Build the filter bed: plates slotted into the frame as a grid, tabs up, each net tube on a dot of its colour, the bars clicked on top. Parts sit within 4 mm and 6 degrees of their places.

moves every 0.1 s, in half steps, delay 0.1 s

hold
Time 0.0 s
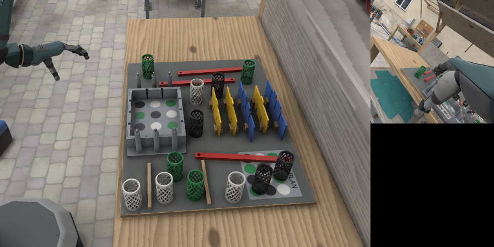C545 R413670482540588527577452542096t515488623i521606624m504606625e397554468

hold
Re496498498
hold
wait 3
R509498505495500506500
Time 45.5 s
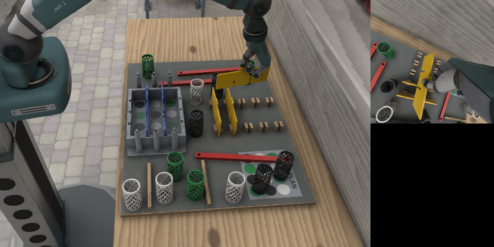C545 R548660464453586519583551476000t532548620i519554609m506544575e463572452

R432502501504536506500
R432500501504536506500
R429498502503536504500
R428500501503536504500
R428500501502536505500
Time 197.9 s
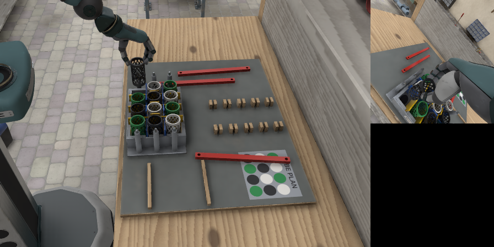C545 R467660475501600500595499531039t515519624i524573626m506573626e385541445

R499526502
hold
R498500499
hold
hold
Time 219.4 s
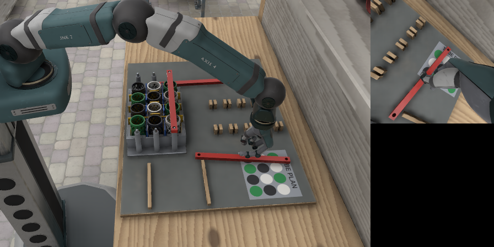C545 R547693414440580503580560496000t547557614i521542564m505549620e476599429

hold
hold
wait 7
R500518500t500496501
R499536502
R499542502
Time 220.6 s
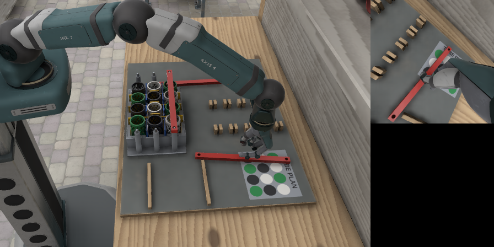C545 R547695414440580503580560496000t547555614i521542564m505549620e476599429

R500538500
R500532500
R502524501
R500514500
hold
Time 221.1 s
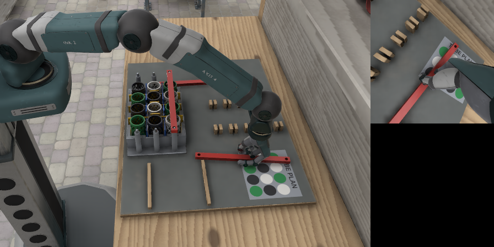C545 R548704414440580503580560496000t547553615i521542564m505547619e478605429

Rm500501501
hold
Rt494503500
hold
Rt494503500
Rt494502500
Rt494502500
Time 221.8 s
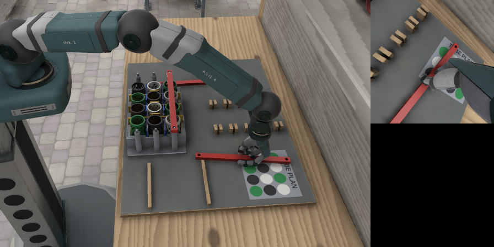C545 R548704414440580503580560496000t542555615i521542564m505547619e478605429

Rt494501500
Rt494501500
Rt494500500
hold
Rt495501500
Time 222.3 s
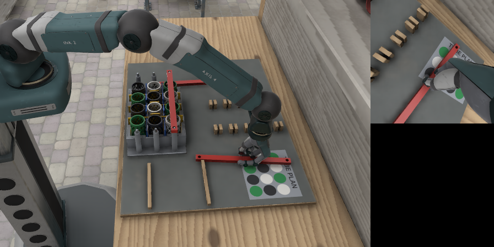C545 R548704414440580503580560496000t535556615i521542564m505547619e478605429

Rt495502499
Rt495503499
Rt496504499
R498500499
R498482499
R498462499
R498440499t497500500
R500426500t497499501
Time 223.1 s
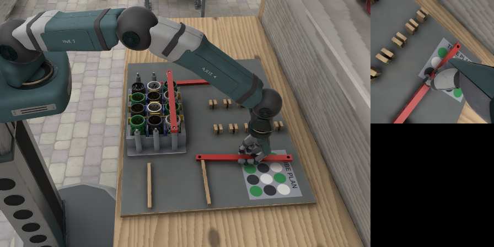C545 R547700414440580503580560496000t535557615i521542564m505549621e477603429

R500410500t496498501
R498400504500498500500t496498501m500499500
R489398512500490500500t496498501m500501500
R480412521500480500500t496499501
R473446531498472499500
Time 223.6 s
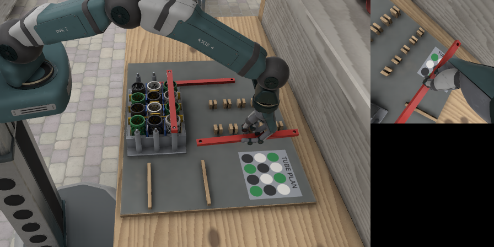C545 R547676415440580501580560499000t534555616i521542564m505549621e472588430

R469476538499466497500
R468492540499462497500
R467498539499462497500
R467500539498464499500
R467500539498464499500
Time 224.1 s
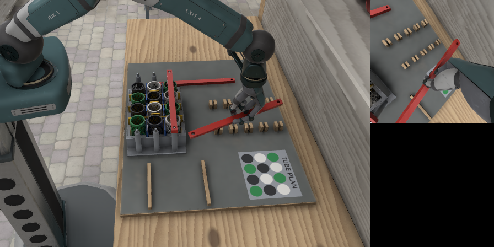C545 R539669424445582482578558523000t534555616i521542564m505551621e465575437

R467500539499464497500
R468500540499464497500
R468500540499464497500
R469500538499464497500
R467498539499464497500
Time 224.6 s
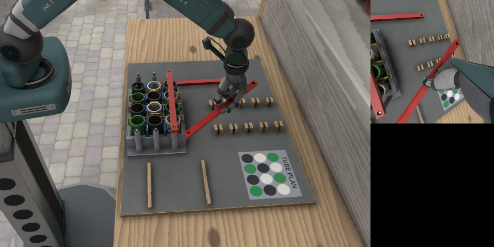C545 R530669434457582464568556547000t534555616i521542564m505551621e459566443

R467498539498464499500
R468500540498462499500
R470500536497464496500
R468500537497464496500
R468498537496464498500
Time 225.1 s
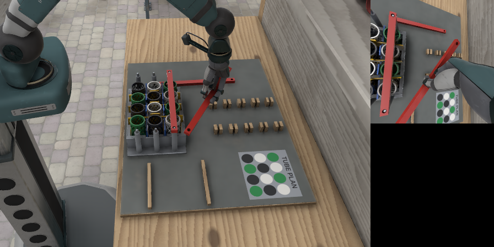C545 R523669444474583450549556567000t534555616i521542564m505551621e452560448

R469498538496464498500
R469500538496464498500
R468500537496464498500
R468500537497464496500
R468502536497464496500
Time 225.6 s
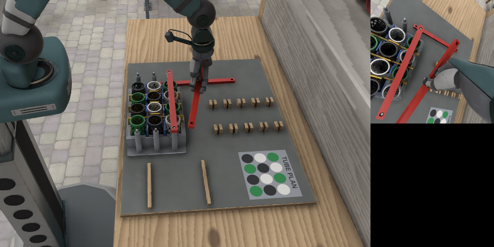C545 R515669454495582442525557578000t534555616i521542564m505551621e445555453

R473506531496468498500
R482518522498478499500
R491528513500488500500
R496520507
hold
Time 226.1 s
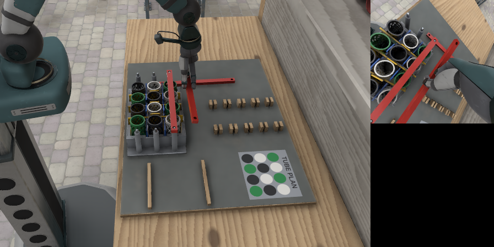C545 R510672460511580442507558581000t534555616i521542564m505551621e442553456

hold
R500500500
B499500500
B491500500
R498500499 B476500500
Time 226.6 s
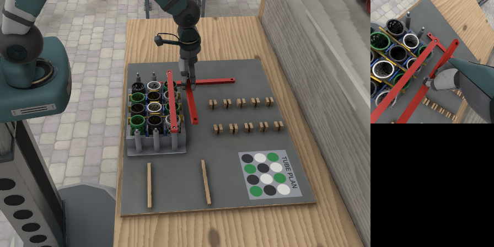C545 R510673461511581442506558581000t534555616i521542564m505551621e442553456

B460500500
B451500500
B451500500
R502500501500500500500t500503499 B457500500
B471500500
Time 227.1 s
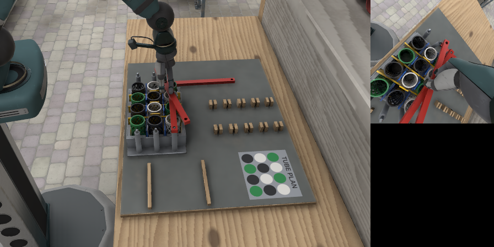C545 R490673455511581442506558581000t531554617i521542564m505550621e423553451

B510500500
hold
hold
hold
Rm500503502
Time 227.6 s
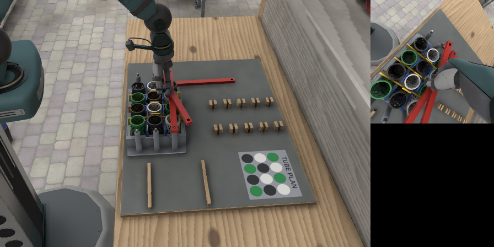C545 R492675456510580441506558581000t532556616i521542564m505545618e421553450

R481494493
hold
hold
hold
hold
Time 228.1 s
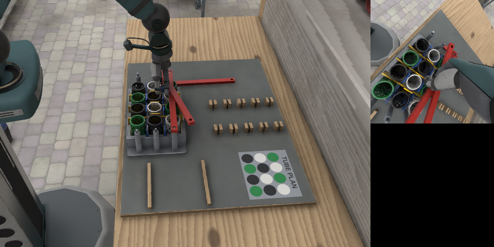C545 R489674455511580442506558581000t532556616i521542563m505548620e421553450

hold
hold
hold
hold
hold
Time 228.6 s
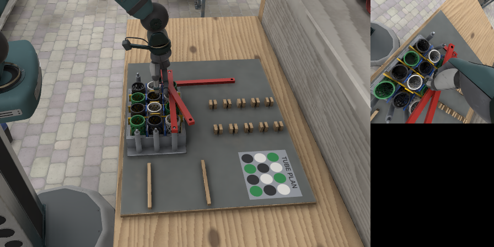C545 R488673455511581442506558581000t532556616i521542563m505548620e421553450

R502476501500502500500t500507496
R502454501501506498500
R504458502504516493500
R508476502507528490500
R512490504507534490500
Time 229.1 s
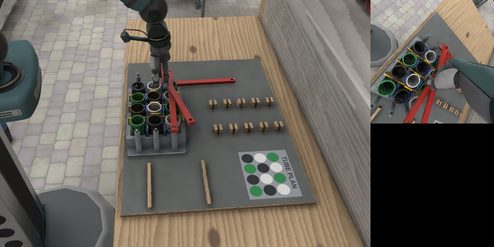C545 R488666455510581442512557581000t532560614i521543563m505548620e417551449

R510498503510534489500
R510500503511534488500
R510498503511534488500
R510498503513534488500
R509498505513534488500
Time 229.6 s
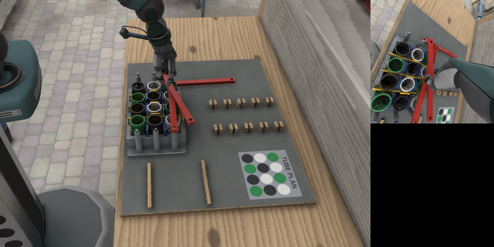C545 R491665456501585448543547577000t532560614i521543563m505548620e415550448

R509500505513534488500
R510498503514534489500
R508498502514534489500
R508498502514532489500
R508498502515532488500
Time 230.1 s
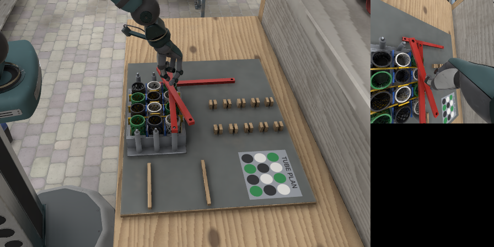C545 R493665458494591460571532563000t532560614i521543563m505548620e413549448

R509500500517532489500
R507500499516532490500
R508500502519532489500
R508500502519530489500
R506498501519530489500
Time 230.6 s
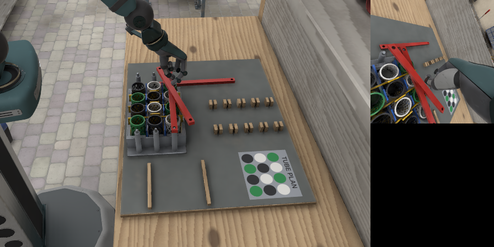C545 R496665459494597477589515542000t532560614i521543563m505548620e411548447

R506498501519530489500
R506500501519526489500
R504500500515520492500
R503500499509514496500
R503500499505508498500
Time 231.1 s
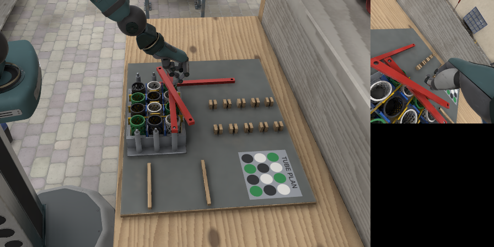C545 R497665460499600494598502520000t532560614i521543563m505548620e410547446

R501500498
hold
hold
Rt493485507i499494511m501517505
Rt486458511i500502542m501530506
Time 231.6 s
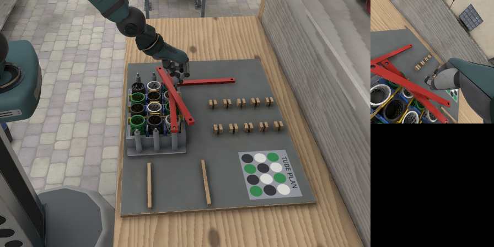C545 R498665459500600496599501517000t532560614i521543563m505548620e410547446

Rt486445510i503541560m501543504
Rt489444504i505559552m501544501
Rt494465500i504557524
Rt497480497i500534501m500517499
Rt499491497
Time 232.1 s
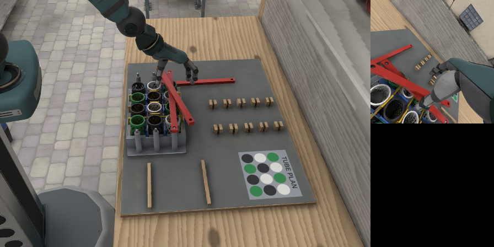C545 R498665459500600496599501517090t516494625i525595627m506603626e410547446

Ri499507498
hold
Rt500499500
R500504500t500517502i500486501m500489500
R500516500t500518502m500488500
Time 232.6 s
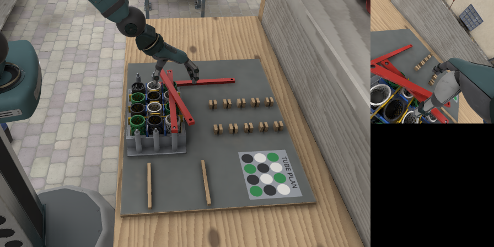C545 R498665459500600496599501517096t515488623i524605624m506606625e410547446

R500522500i500487500m500488500
R500522500t500511500i500490500m500488500
R498518499t499512500i500489500m500488500
Rt500513500i500488500m500488500
R500502500t500511500i500489500m500488500
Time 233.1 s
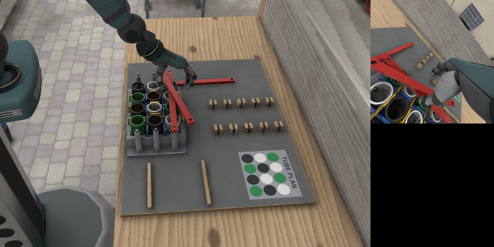C545 R498670459500600496599501517058t515512625i524583626m506586625e414549446

Rt500508500i500495500m500488500
Rt500502500i500495500m500495500
Rt500502500i500496500m500495500
Rt500502499m500499499
Rt500501500m500498500
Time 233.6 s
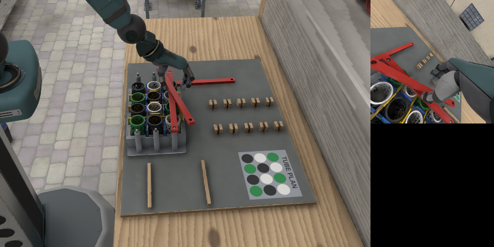C545 R498670459500600496599501517038t515520625i524573626m506574625e414549446

hold
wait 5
R499510502
R497522501
R496526500
R497524501
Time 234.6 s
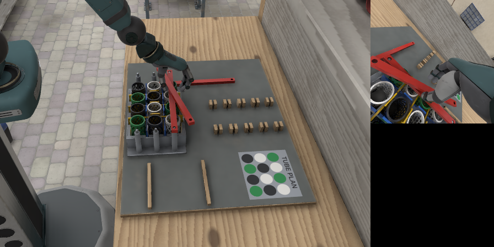C545 R497672460500600496599501517036t515521625i523572626m506573625e416550447

R497520501
R499514502
R500506500
R500502500
hold
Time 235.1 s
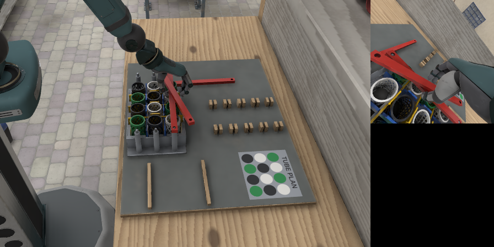C545 R497677460500600496599501517036t515521625i523572626m506573625e419552447

hold
Rt500507500i500493500m500494500
Rt500513500i500487500m500488500
Rt500513500i500487500m500488500
Rt500503499i500498499m500499499
Rt501507498i500497499m500497499
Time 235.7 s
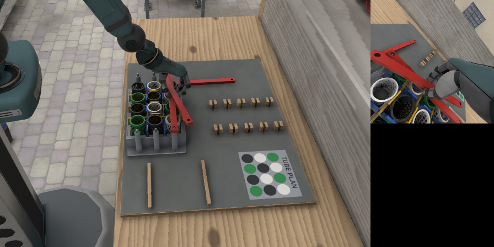C545 R497677460500600496599501517016t515530625i524560626m506563626e419552447

Rt501513495i499496498m500495497
Rt501516495i499492498m500492498
hold
hold
hold
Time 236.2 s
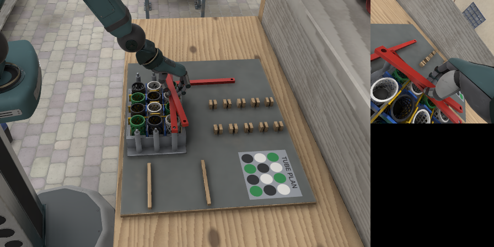C545 R497677460500600496599501517013t516533624i524561625m506563625e419552447

Rm500494497
hold
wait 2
R500498500
R500486500
R496474498
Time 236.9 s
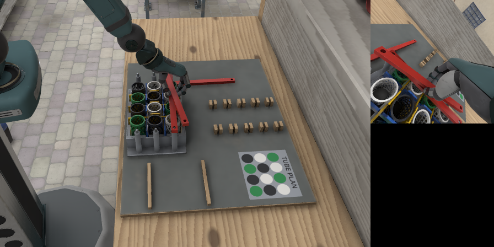C545 R497677460500600496599501517013t516533624i524561625m507563625e419552447

R479472494501502498500
R459478488503506499500
R442488482504510500500
R438498482506512501500
R454510485504508502500
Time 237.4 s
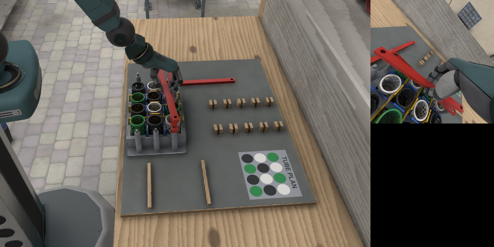C545 R489671458501600498599500513013t516533624i524561625m507563625e410547445

R475518492502504501500
R490516497
hold
R500500500499500502500
hold
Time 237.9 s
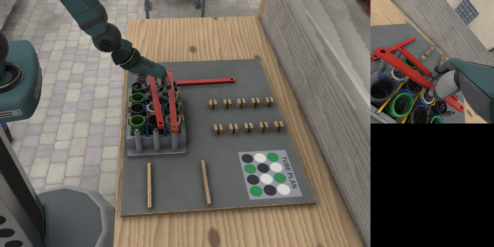C545 R482674456500600501600500509013t516533624i524561625m507563625e408546445

hold
R500498500503504499500
R498496499504506500500
R499496497504508500500
R499496497504508500500
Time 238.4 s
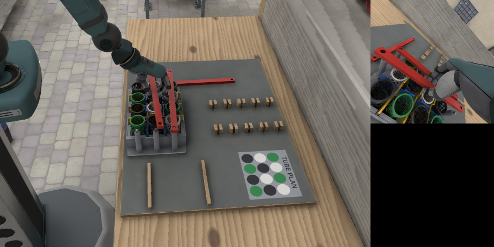C545 R482674456500600502600500507013t516533624i524561625m507563625e408546445

R498498499505508498500
R498498499505508498500
R501496498504508500500
R501496498504506500500
R500498500503504499500
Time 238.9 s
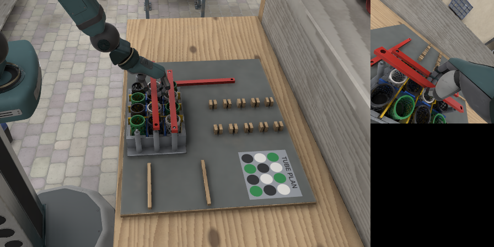C545 R482673456501600507600499499013t516533624i524561625m507563625e407546444

hold
hold
R500502500
R500506500
R500510500
R500512500
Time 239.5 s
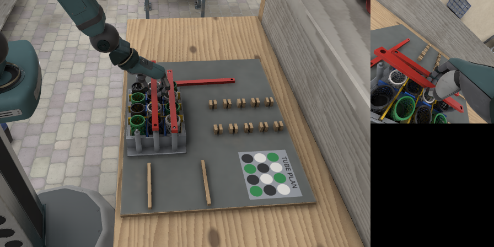C545 R482673456501600508600499498013t516533624i524561625m507563625e407546444

R500510500
R500510500
R500510500
R500512500
R500512500
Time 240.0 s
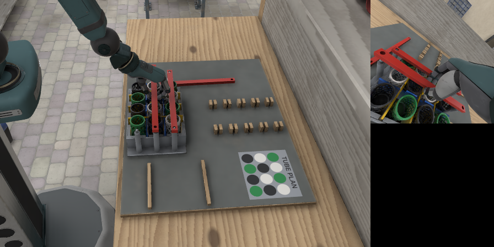C545 R482676456501600508600499498013t516533624i524561625m507562624e410547445

R500510500
R499510502
R499512502
R500508500
R500504500
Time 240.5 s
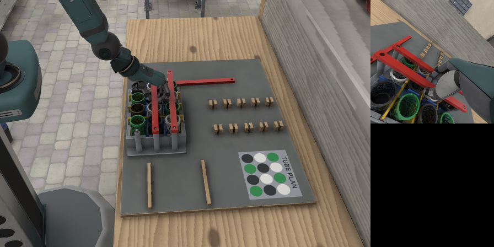C545 R482680456501600508600499498013t515533624i524561625m507563624e413549445

hold
hold
Rt501510497i499494498m499496499
R500498500t500503499i500498499m500499499
R500496500t500499500i500501500m500501500
R499490502t500497500i500503500m500503500
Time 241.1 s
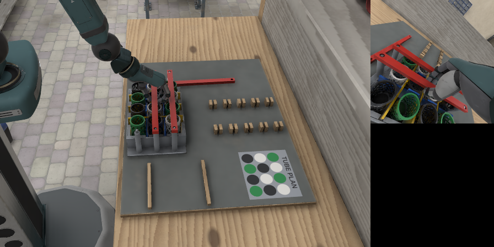C545 R482680456501600508600499498015t516532624i524561625m506563624e414549445

R499472502t500495500i500505500m500505500
R503454504499500502500t500489500i500511500m500510500
R517442520500496509500t500491500i500509500m500507501
R535440542501494516500
R553460563500490522500
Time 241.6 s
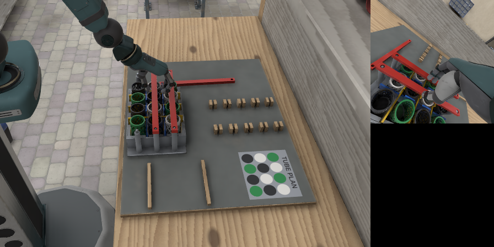C545 R484669458497600508600503500035t515522624i524571625m506572625e406546445

R564484577499488529500
R569498585498490530500
R568500586495490531500
R566498587495492531500
R566498587494494529500
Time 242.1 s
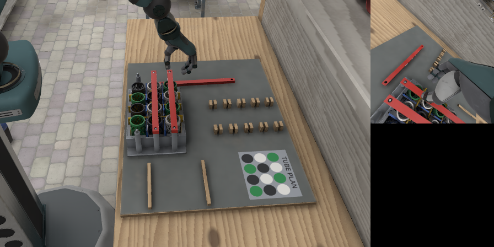C545 R500666479469595504595530508036t515521624i524572625m506572625e419552452

R566498585493494528500
R567498584493494528500
R563500579492496525500
R558504572493498523500
R542512550494498517500
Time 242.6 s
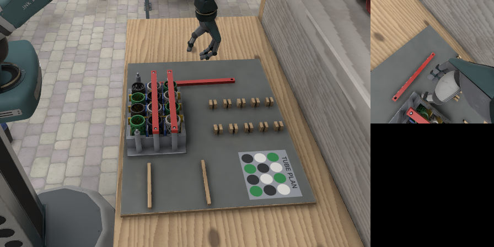C545 R517665500445584496583555510036t515521624i524572625m506572625e441575465

R523520530495498509500
R510514512
hold
hold
hold
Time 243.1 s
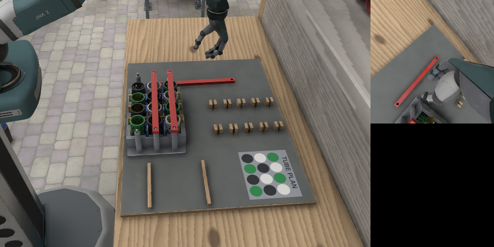C545 R521668506440580493579560509036t515521624i524572625m506572625e449592471

R500500500500500500500
Rt514510501i497487500m498487500
Rt523530495i497473492m498479496
Rt521534491i497472489m499478495
Rt517526490i498474487m500486495
Rt512513492i498483487
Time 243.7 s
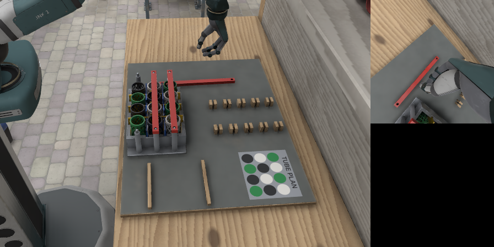C545 R521668506440580493579560509000t535543622i521549619m504554623e449592471

Ri499488488
Ri499494491
Ri499497492
Ri499498492
Ri500498492
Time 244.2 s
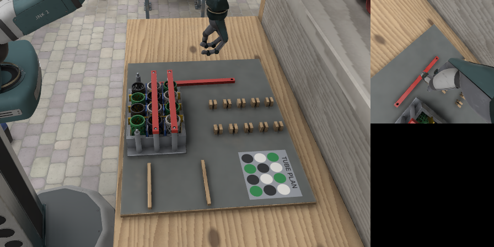C545 R521668506440580493579560509000t547556614i519531603m505548620e449592471

Ri500499492
Ri500500492
Ri500500492
Ri500501492 B498500500
Ri500501492 B490500500
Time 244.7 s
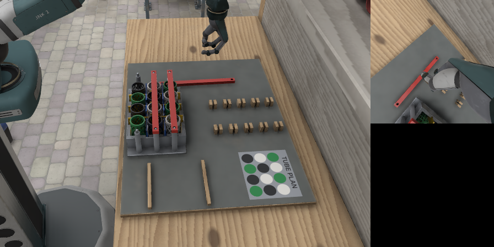C545 R521668506440580493579560509000t547556613i519529589m505548620e449592471

R500498500i500502492 B483500500
Ri501502492 B484500500
Ri501503492
Ri501503493
Ri500504493
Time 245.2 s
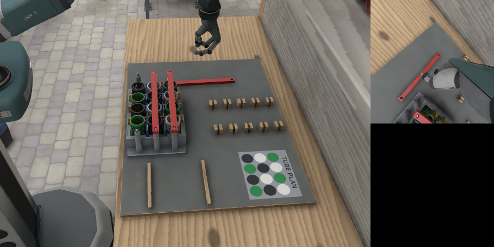C545 R515668504440580493579560509000t547556613i519532577m505548620e443592469

Ri501504493
Ri501505493
Ri501505494
Ri501505495
hold
